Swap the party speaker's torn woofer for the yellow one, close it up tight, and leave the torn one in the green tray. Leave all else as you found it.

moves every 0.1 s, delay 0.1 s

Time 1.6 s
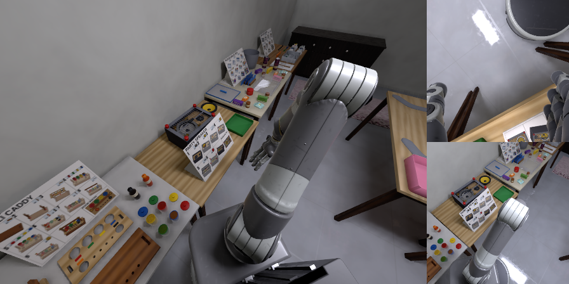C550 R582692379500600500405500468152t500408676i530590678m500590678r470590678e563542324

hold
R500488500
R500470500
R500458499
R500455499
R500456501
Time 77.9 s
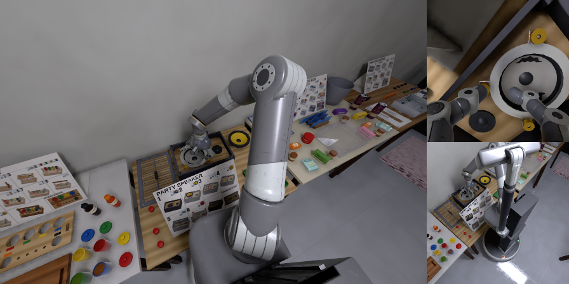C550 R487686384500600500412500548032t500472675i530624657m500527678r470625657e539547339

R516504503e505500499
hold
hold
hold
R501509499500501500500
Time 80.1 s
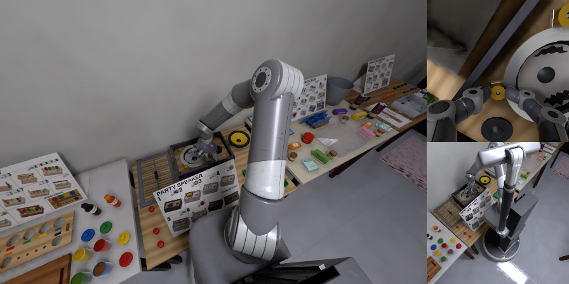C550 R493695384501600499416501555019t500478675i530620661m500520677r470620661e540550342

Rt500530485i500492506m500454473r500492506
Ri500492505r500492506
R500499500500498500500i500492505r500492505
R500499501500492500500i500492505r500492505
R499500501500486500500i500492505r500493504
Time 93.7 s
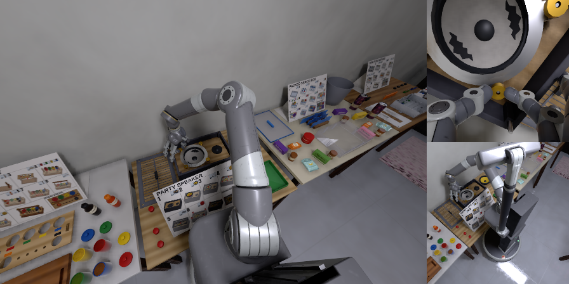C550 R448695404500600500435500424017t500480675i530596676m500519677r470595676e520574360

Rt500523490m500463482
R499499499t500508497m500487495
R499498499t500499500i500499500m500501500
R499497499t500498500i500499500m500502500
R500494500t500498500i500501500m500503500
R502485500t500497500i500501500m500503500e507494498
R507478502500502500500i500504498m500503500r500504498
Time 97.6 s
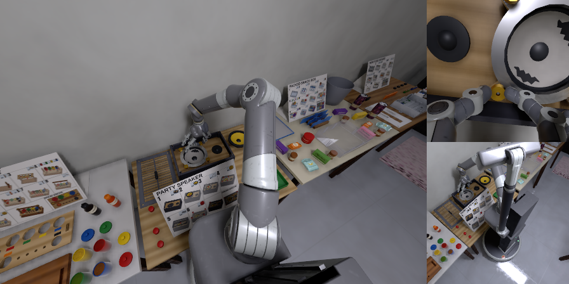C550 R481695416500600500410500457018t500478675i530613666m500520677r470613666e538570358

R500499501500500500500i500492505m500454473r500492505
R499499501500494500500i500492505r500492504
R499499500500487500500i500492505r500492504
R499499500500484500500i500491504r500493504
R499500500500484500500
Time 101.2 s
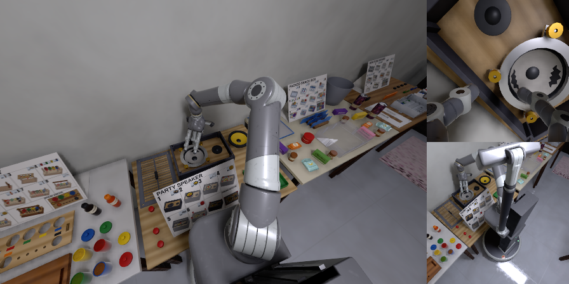C550 R478683416499600497464496407068t500454676i530623658m500545679r470624657e542569357

R492500500498510501500
R492501499498510501500t500490499
R492501499498510501500
R492501500498510501500
R492501500498510501500
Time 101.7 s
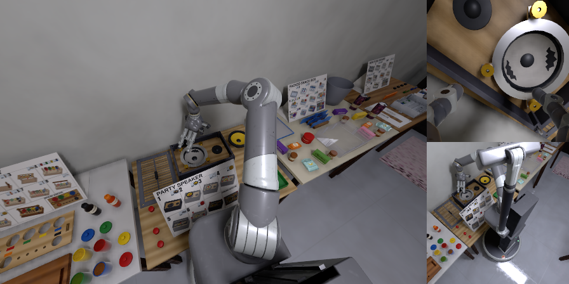C550 R473683415496600493446492416109t500433676i530623658m500565679r470624657e539570358

R492501499498510501500
R492500499499510501500
R493500499499510502500
R493501499498510502500e502505502
R493501500498510502500e501505503
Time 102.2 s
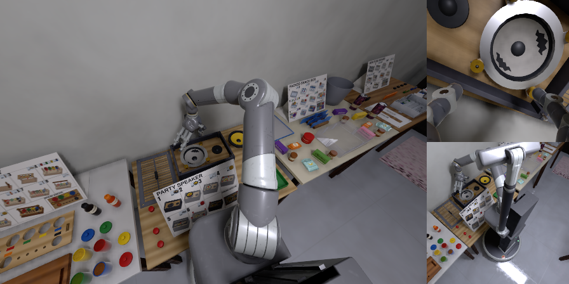C550 R469684415492599491431488428110t500433676i530623658m500565679r470624657e537571359

R492501500499510502500e500503502
R491501499499510502500
R492501498499510502500
R492500499499510502500
R492500499499510502500
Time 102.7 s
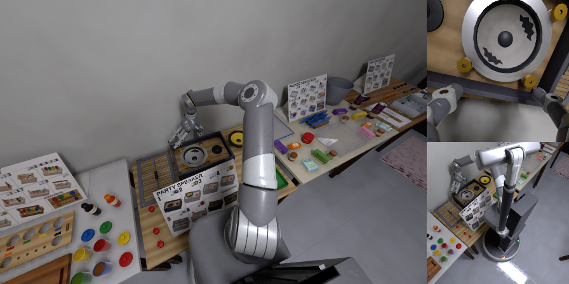C550 R464684415487599491419484444110t500433676i530623658m500565679r470624657e537573359

R492501499498510502500
R493501499499510502500
R493501500499510502500
R493500499499510502500
R495501499
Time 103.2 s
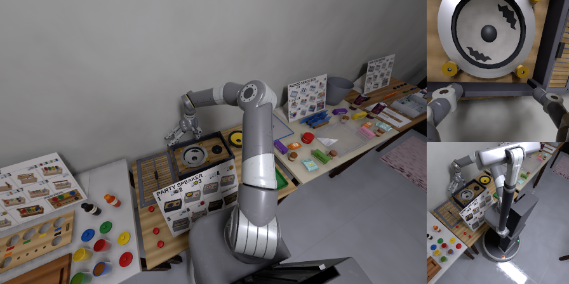C550 R460684414482598491410480461110t500433676i530623658m500565679r470624657e537573360

hold
R500500500
hold
R500501500
R500506500500501501500
R501512501
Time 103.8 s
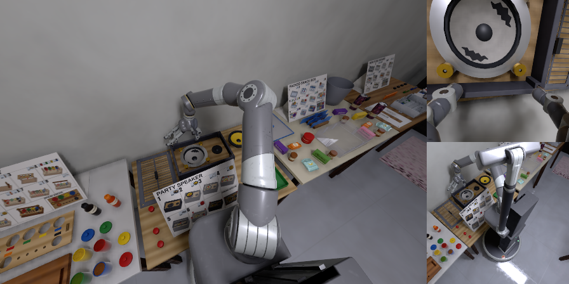C550 R459685414481598492409479464110t500433676i530623658m500565679r470624657e537573360

R501514501501501500500
R501512498
R506507487
R513502478
R519499479e520489492
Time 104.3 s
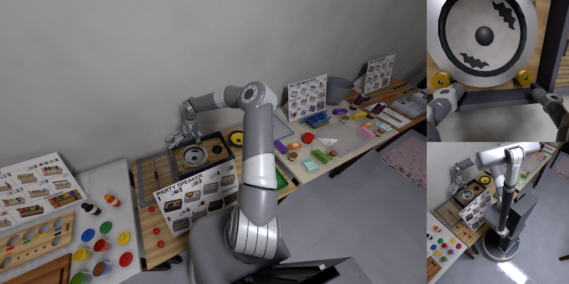C550 R460691411480598493409479464106t500436676i530623658m500565679r470624657e538574360

R524500486t500494500e521493493
R525501497t500491500e517495494
R522500506t500488499e512498496
R508500517t500488499
R492500523
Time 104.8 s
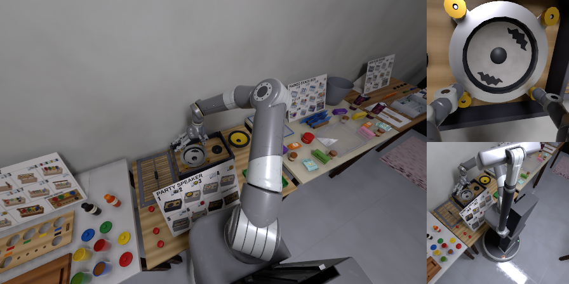C550 R470691407480598493409479465110t500432676i530623658m500565679r470624657e546570357

R482500520t500499500
R477500514t500505500
R477500505t500509501
R480500496t500510501
R493500484t500509501
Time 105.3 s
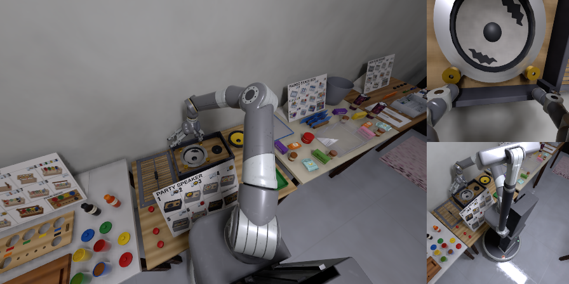C550 R461691415481598493409480465114t500428675i530623658m500565679r470624657e539576361

R509500477t500504501
R520499479t500499500
R524500485
R524501495t500491499
R522500505t500488499
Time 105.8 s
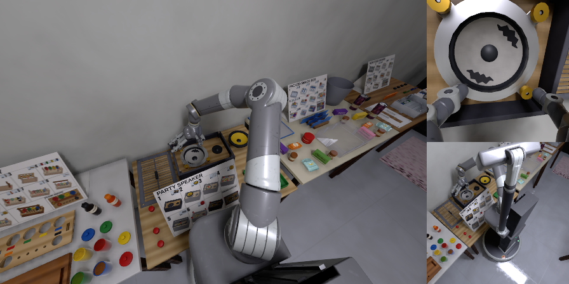C550 R467691405480598493409479465102t500440676i530623658m500565679r470624657e543570357

R508500517t500488499
R492500524
R481500521t500499500
R477500514t500504501
R477500504t500508501e487510507
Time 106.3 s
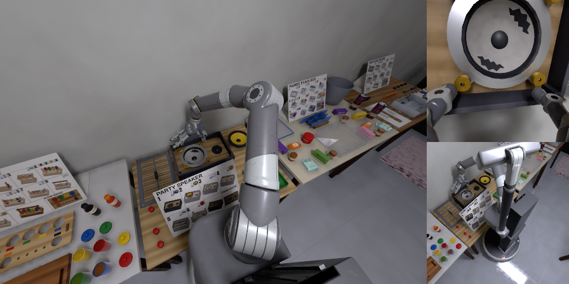C550 R466690414481598493408479465118t500424675i530623658m500565679r470624657e542573359

R480500495t500509501e492505504
R493500484500500501500t500509501e501494497
R508500477t500505501e512487492
R519500479t500500501
R524500485t500495500
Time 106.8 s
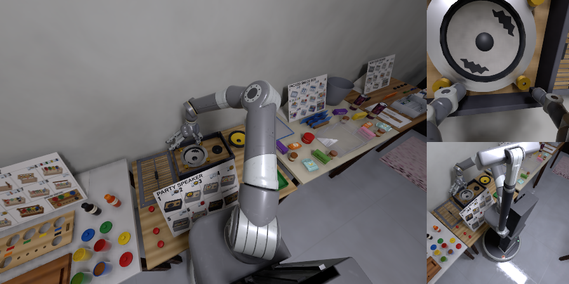C550 R462691408480598493409479464103t500439676i530623658m500565679r470624657e540573359

R525501495t500491499
R521500506t500488498
R508500517t500489498
R492500523t500492498
R481500521t500499500
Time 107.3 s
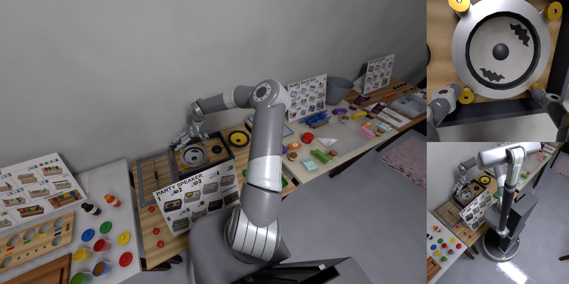C550 R470691410480598493409479465113t500429675i530623658m500565679r470624657e546571357

R477500515
R477500504t500508502
R480500495t500509502
R494500484t500509502
R509500477t500505501
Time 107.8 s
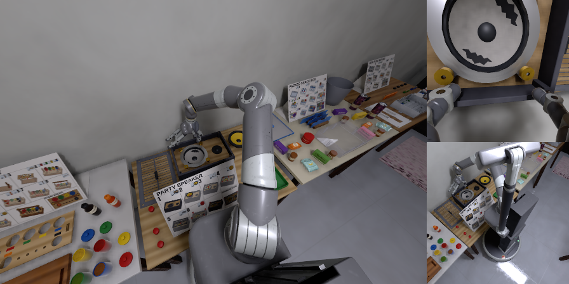C550 R460691413480598492409479465111t500431676i530623658m500565679r470624657e538575361

R519499479t500501500
R524500485t500495499e520492492
R525501496t500491499
R522501505t500488499
R508500517t500489499
